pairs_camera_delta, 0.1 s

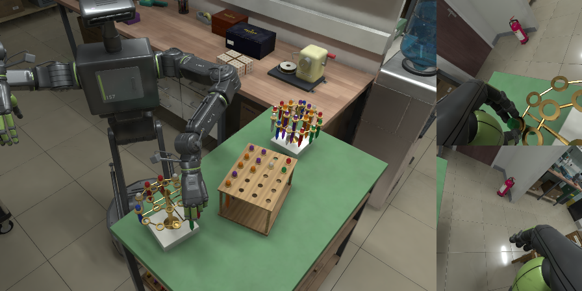R -595 -53 1012, 0 72 69, 25 67 -70, 96, tips 15 -12 123, 21 106 124, 4 106 125, -13 107 122, -28 104 102. L -88 210 1080, 0 74 68, -17 -67 73, 14, tips 14 -32 124, 24 -60 126, 6 -62 126, -10 -41 59, -22 -41 53. Base. Camera 1067, 0 -73 -68

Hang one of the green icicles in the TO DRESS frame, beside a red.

R: position x=+0 y=+0 z=+0 rotation rx=+0.0 ry=-0.1 rz=+0.1 | L: position x=+0 y=+0 z=+0 grip=+9 thumb thumb_x=+0 thumb_y=+4 thumb_z=+0 index index_x=+0 index_y=-6 index_z=+0 middle middle_x=+0 middle_y=-4 middle_z=+0 ring ring_x=+0 ring_y=+1 ring_z=+3 little little_x=+0 little_y=+0 little_z=+2 | base forward=+0 left=+0 turn_left=+0.0
